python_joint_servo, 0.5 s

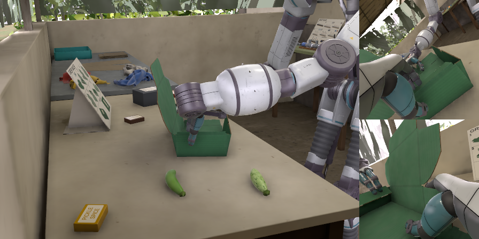R joints 5 25 0 92 101 -33 -30, 622 -259 800, 34 77 -54, 92 -14 38, 58, tips 35 26 152, 30 106 154, 6 103 154. L joints 66 9 -46 41 99 -94 -111, 732 -27 858, -9 -38 -92, 58 73 -36, 45, tips 21 -27 154, 29 -93 155, 6 -92 155. Torso joints 547. Base. Camera 1411 1058 1285, -48 -83 -28, -86 51 -3
right.servo_j([0.094, 0.444, 0.003, 1.604, 1.759, -0.573, -0.517])
right.gripper.move(0.058)
right.move_thumb(0.035, 0.026, 0.152)
right.move_index(0.030, 0.106, 0.154)
right.move_middle(0.006, 0.103, 0.154)
left.servo_j([1.148, 0.161, -0.810, 0.721, 1.728, -1.642, -1.934])
left.gripper.move(0.045)
left.move_thumb(0.021, -0.027, 0.154)
left.move_index(0.029, -0.093, 0.155)
left.move_middle(0.006, -0.092, 0.155)
torso.move(0.547)
base.move(0.000, 0.000, 0.000)

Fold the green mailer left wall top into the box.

right.servo_j([0.094, 0.431, 0.007, 1.598, 1.763, -0.577, -0.552])
right.gripper.move(0.069)
right.move_thumb(0.022, 0.015, 0.153)
right.move_index(0.030, 0.104, 0.154)
right.move_middle(0.006, 0.103, 0.155)
left.servo_j([1.121, 0.184, -0.812, 0.794, 1.720, -1.636, -1.856])
left.gripper.move(0.025)
left.move_thumb(0.022, -0.034, 0.152)
left.move_index(0.029, -0.087, 0.154)
left.move_middle(0.006, -0.090, 0.154)
torso.move(0.546)
